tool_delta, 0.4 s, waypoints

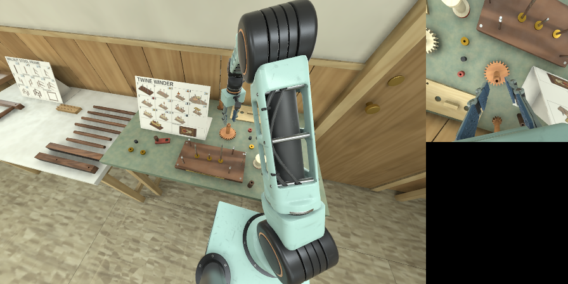R 90 562 540, -1 100 0, -91 0 -41, 45. Base. Camera 690, 0 82 57, 100 0 0

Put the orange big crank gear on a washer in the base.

R500500528501501457500
